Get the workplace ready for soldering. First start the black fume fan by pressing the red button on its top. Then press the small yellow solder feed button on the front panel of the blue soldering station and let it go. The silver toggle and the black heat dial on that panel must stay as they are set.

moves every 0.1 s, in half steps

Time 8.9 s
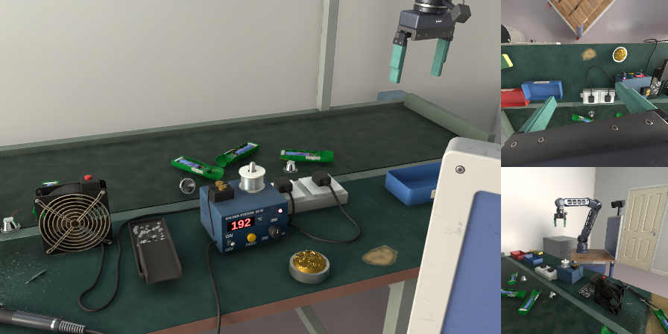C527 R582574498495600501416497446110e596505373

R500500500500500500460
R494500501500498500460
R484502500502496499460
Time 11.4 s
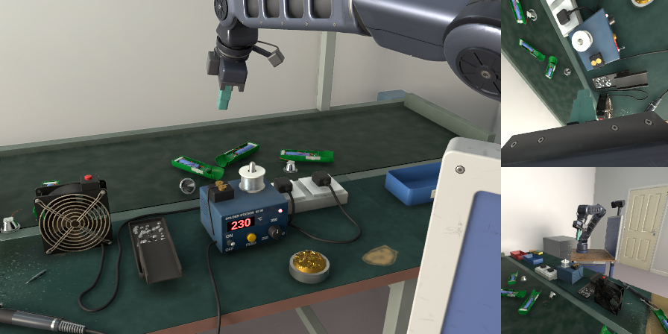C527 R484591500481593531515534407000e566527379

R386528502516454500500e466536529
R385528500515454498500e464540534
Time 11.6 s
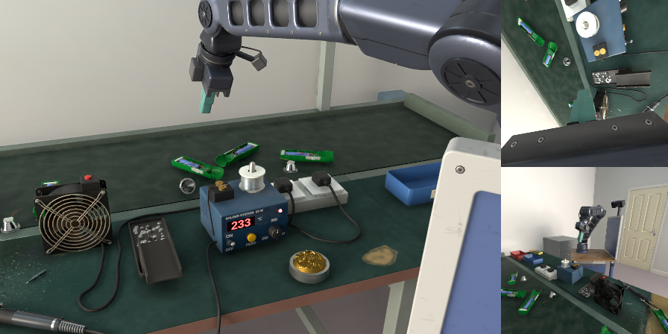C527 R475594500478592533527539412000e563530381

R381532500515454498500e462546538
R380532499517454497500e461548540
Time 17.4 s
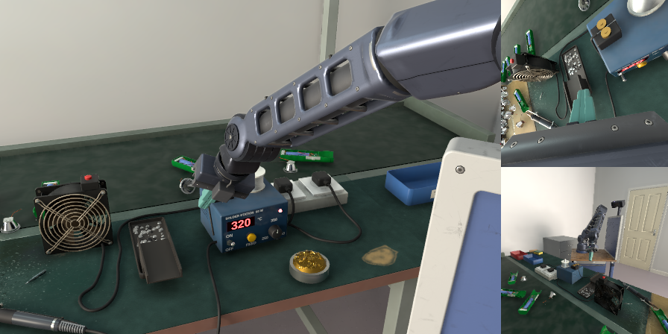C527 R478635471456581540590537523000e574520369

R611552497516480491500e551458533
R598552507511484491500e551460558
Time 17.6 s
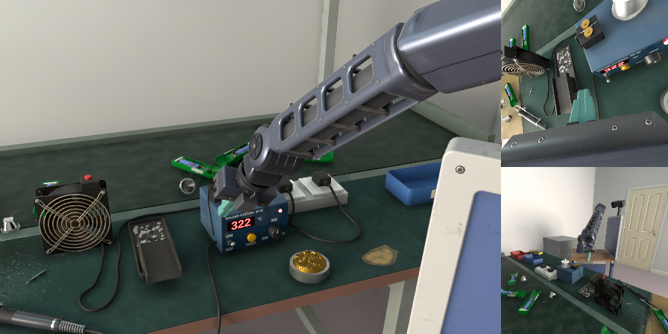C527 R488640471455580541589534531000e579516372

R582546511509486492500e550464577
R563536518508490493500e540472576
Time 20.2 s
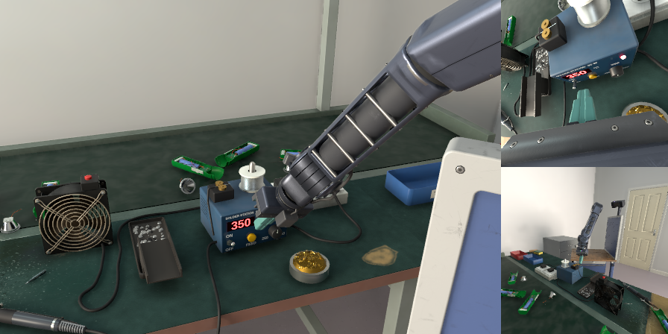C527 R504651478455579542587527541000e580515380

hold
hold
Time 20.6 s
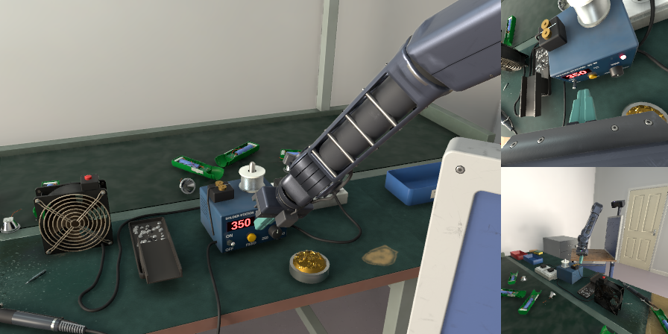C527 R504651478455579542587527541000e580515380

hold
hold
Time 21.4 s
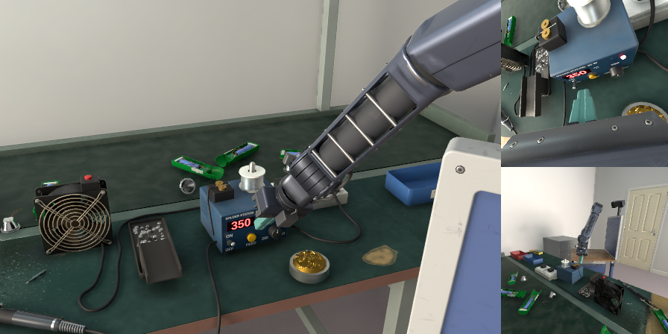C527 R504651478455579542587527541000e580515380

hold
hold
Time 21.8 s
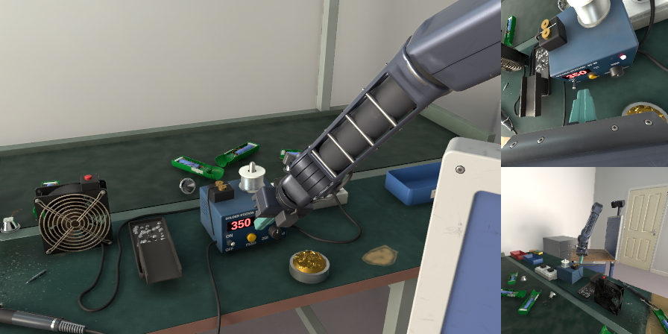C527 R504651478455579542587527541000e580515380

hold
hold
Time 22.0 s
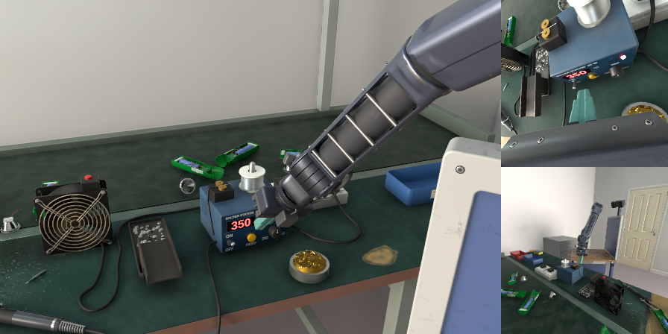C527 R504651478455579542587527541000e580515380

hold
hold
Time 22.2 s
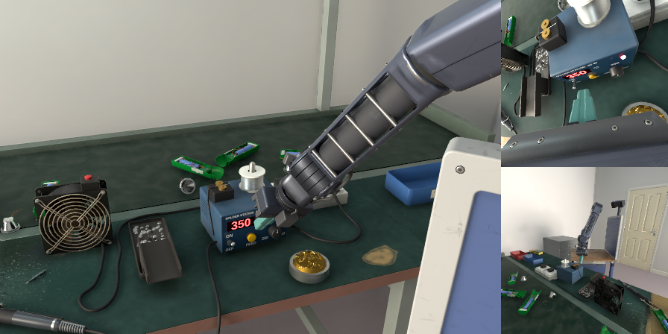C527 R504651478455579542587527541000e580515380

hold
hold
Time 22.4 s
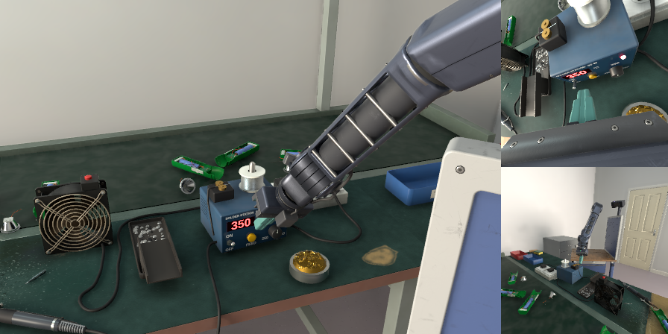C527 R504651478455579542587527541000e580515380

hold
hold
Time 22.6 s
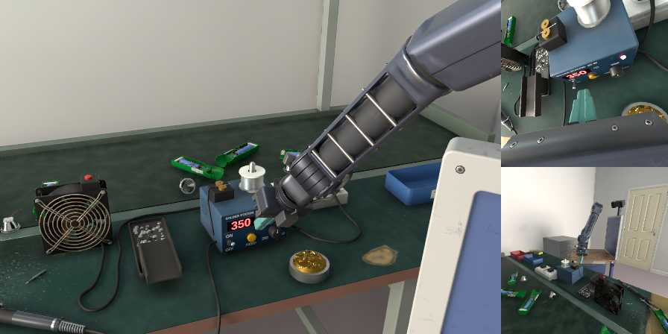C527 R504651478455579542587527541000e580515380

hold
hold
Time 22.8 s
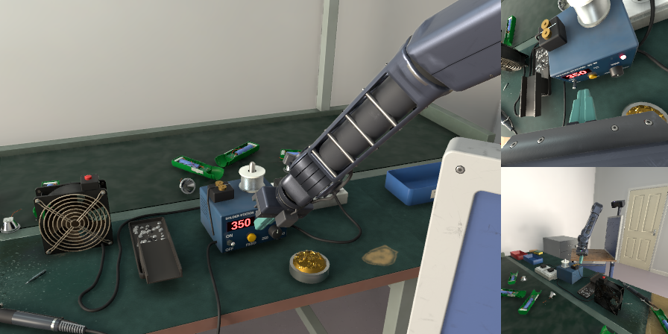C527 R504651478455579542587527541000e580515380

hold
hold
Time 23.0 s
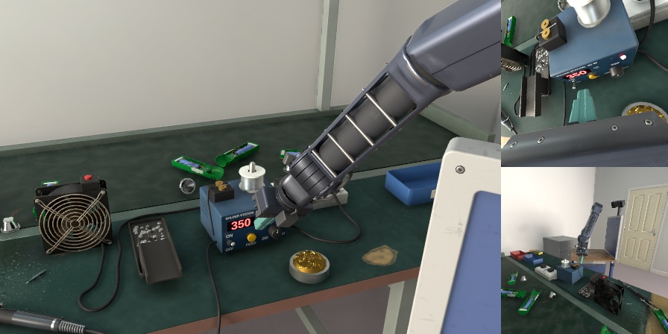C527 R504651478455579542587527541000e580515380

hold
hold
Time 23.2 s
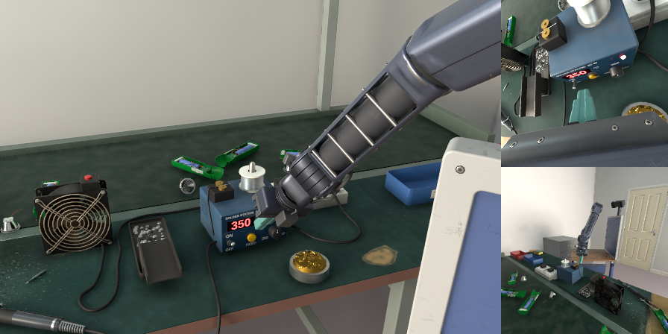C527 R504651478455579542587527541000e580515380

hold
hold
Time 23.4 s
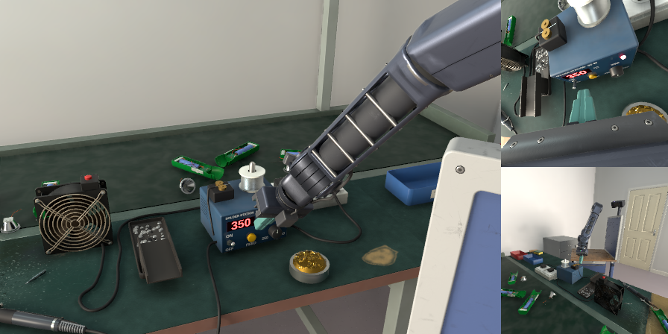C527 R504651478455579542587527541000e580515380

hold
hold
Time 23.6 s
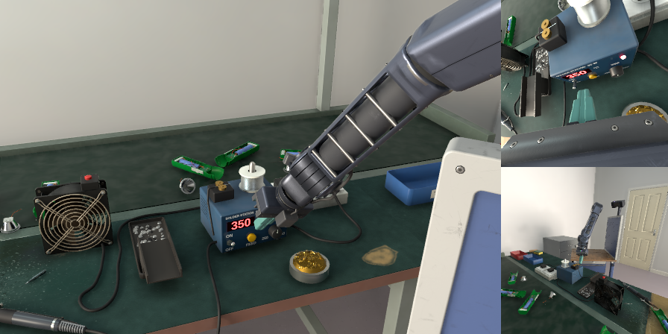C527 R504651478455579542587527541000e580515380

hold
hold
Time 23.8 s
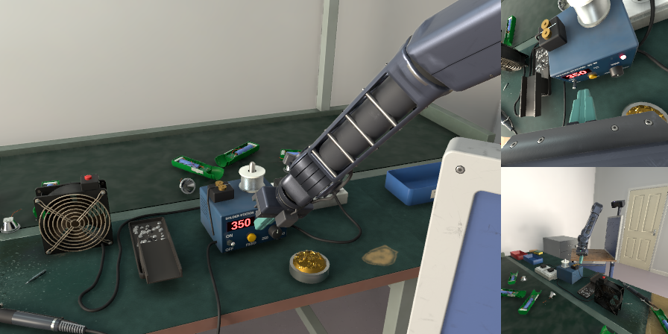C527 R504651478455579542587527541000e580515380

hold
hold
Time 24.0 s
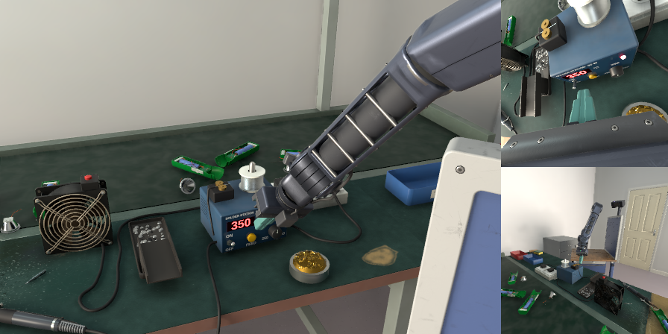C527 R504651478455579542587527541000e580515380

hold
hold
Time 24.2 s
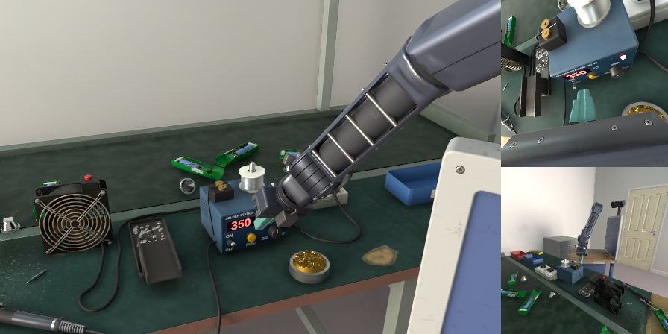C527 R504651478455579542587527541000e580515380

hold
hold
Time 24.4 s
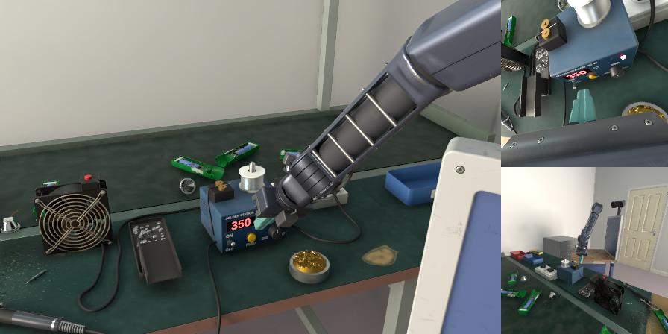C527 R504651478455579542587527541000e580515380

R499512503
R498526505
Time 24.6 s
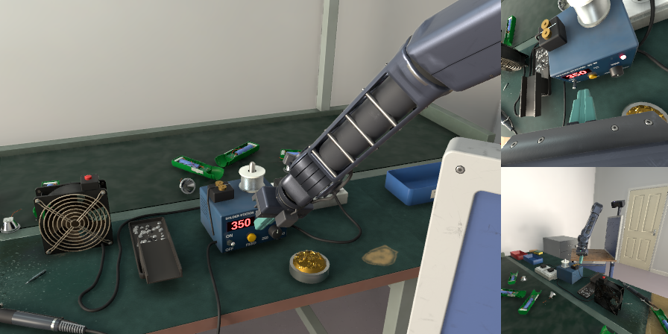C527 R504651478455579542587527541000e580516380

R499552514e421566453
R498570524e389600437
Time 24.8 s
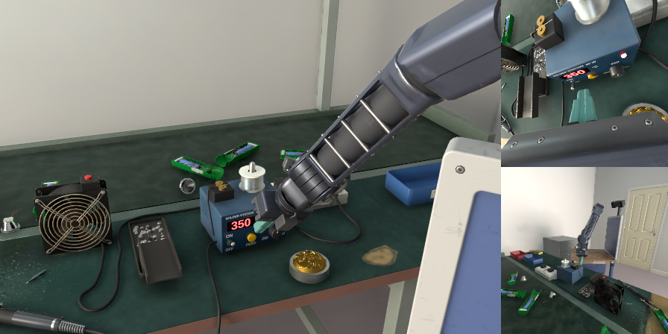C527 R504653479455579542587527541000e575519378

R493578532e373624429
R488570536e393614452
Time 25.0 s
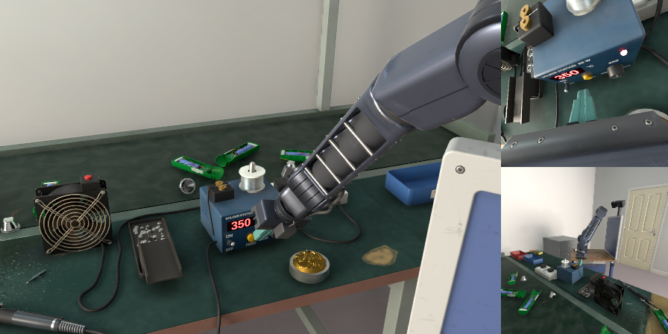C527 R504661481456579542587527541000e564529372

R487548535e430580482
R490528531e461544504
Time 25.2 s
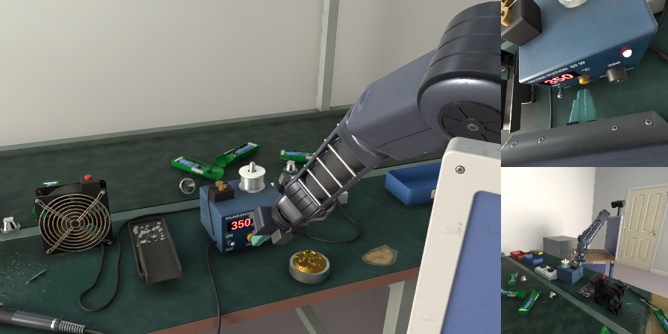C527 R502666484456579542587527541000e557537370

R491512525e482520513
R492506518e491512512
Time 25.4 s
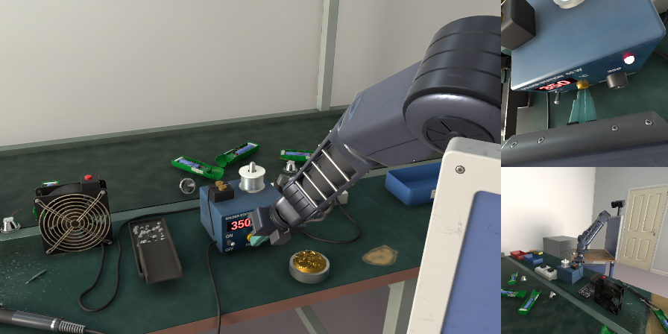C527 R502668487456579542587527541000e555540371

R494504510e495506507
Re497504504
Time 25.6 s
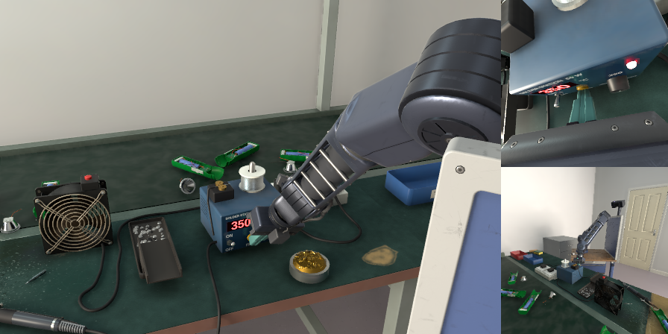C527 R501668488455579542587527541000e555540372

hold
hold
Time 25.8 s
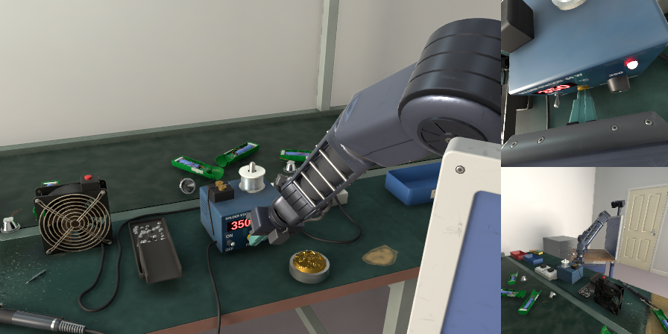C527 R501668488455579542587527541000e555540372

hold
R498500508
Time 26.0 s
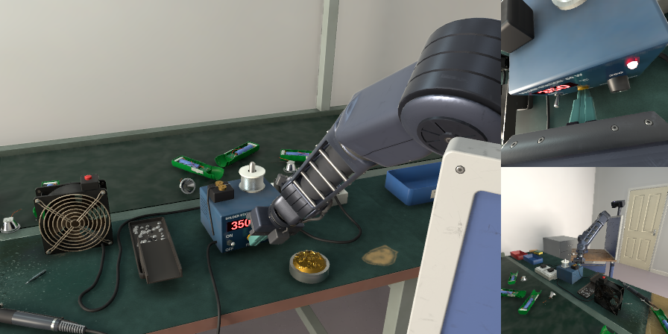C527 R501668488455579542587527541000e555540372

R496500509
hold
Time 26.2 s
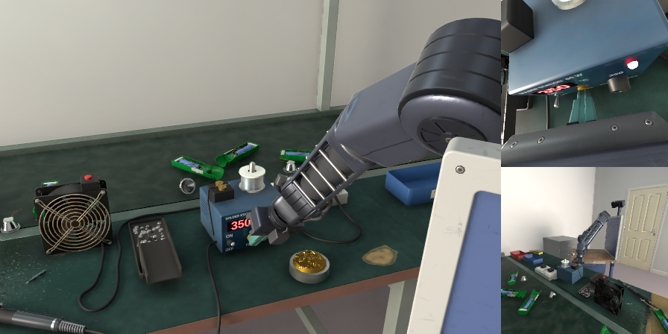C527 R501668488456579542587527541000e555540372

R497500511
hold
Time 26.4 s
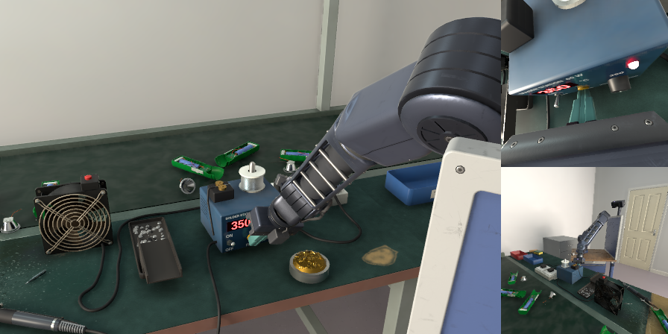C527 R501668487456579541587527541000e555540372

hold
hold
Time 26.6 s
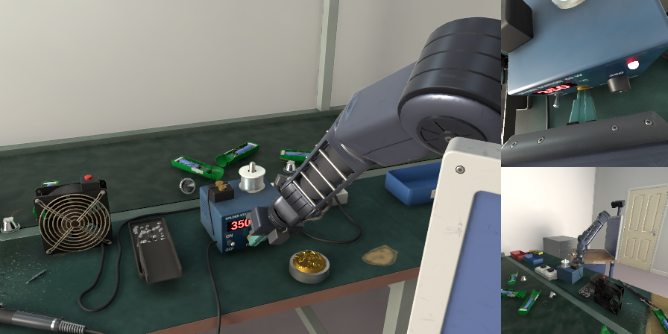C527 R501668488456580541587527541000e555540372

R502498499
R508496486503502501540
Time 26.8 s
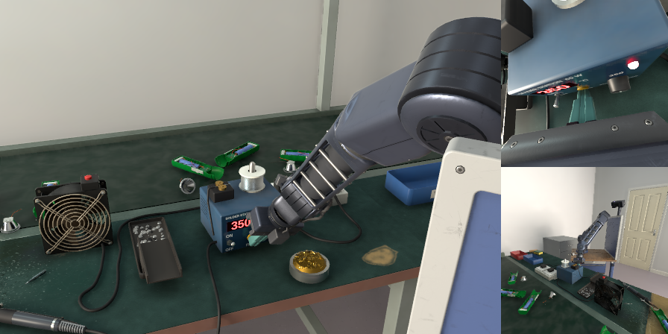C527 R501668488456580541587527541000e555540372

R521488460501500497540e524474473
R532478434497500495540e550444474
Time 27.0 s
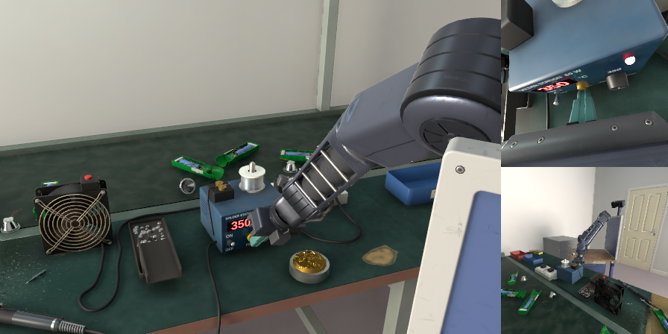C527 R502668486456579542587527541004e555539370

R537460424490500490540e578414488
R536446425485500486540e580418478
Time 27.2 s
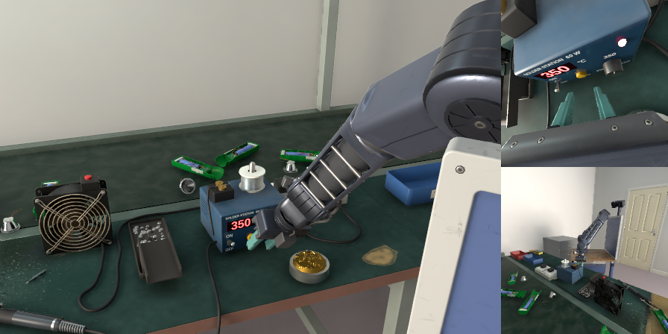C527 R505666479457581540588526541044e561533368

R533436433483500482540e558448449
R533428436482500480540e536478413
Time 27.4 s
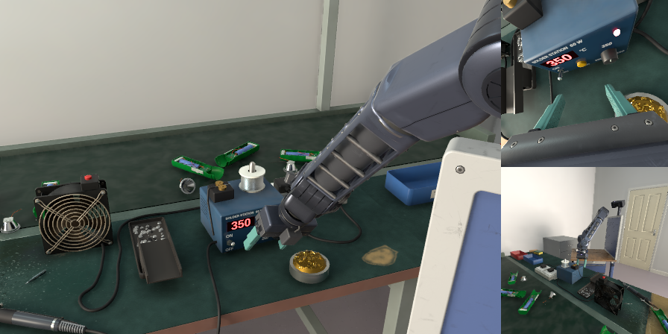C527 R507662475460584537588524540075e567527366

R533426440482500480526e526494403
R526434453486500483500e521496424
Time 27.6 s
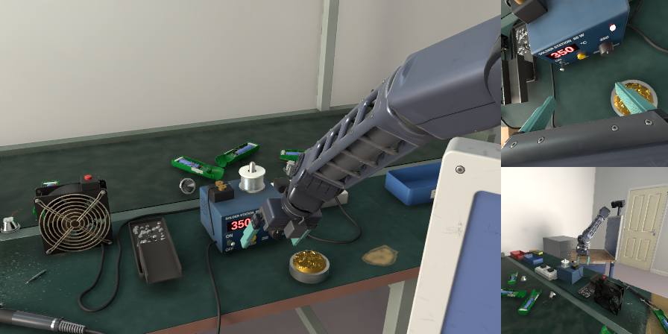C527 R511654468466588532590521539110e569526358

R519452469
R509474483496500493500
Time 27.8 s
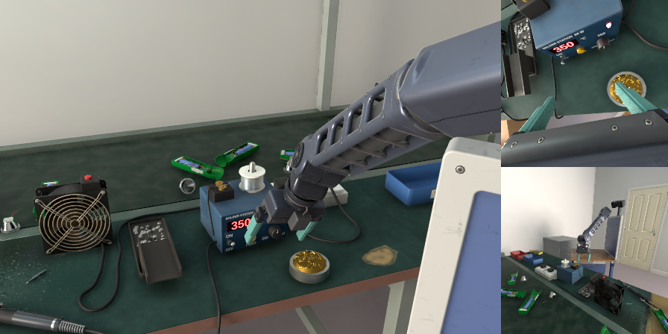C527 R513649465469591529591518538110e571526353

hold
hold
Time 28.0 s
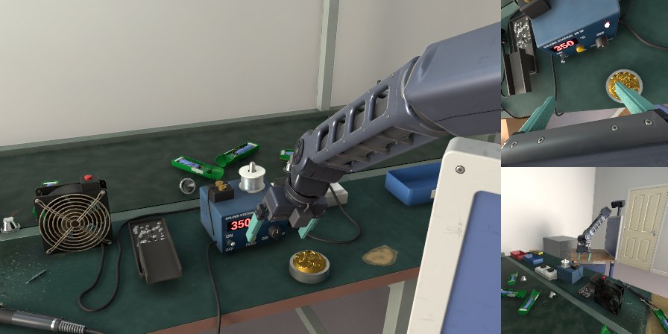C527 R513648464471591528591518538110e572525351

hold
hold
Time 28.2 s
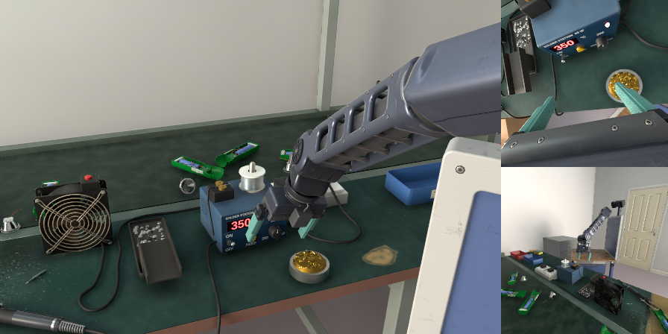C527 R513648464471591528591517538110e572526351

hold
hold
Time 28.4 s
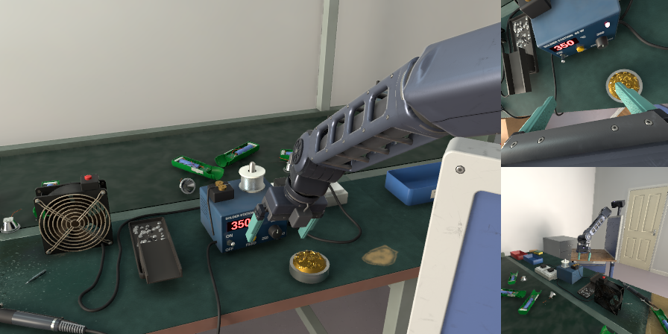C527 R513648464471591528591517538110e572526351

hold
hold
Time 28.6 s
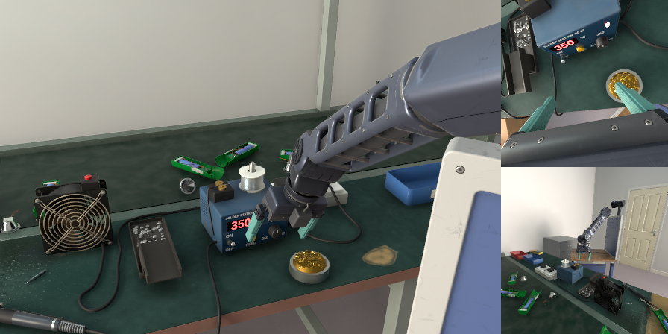C527 R513648464471591528591517538110e572526351

hold
hold
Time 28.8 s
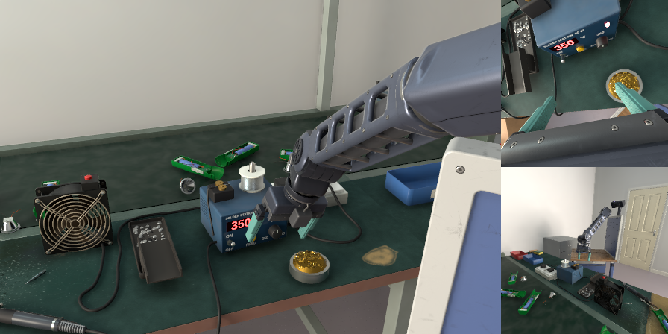C527 R513648464471591528591517538110e572526351

hold
hold
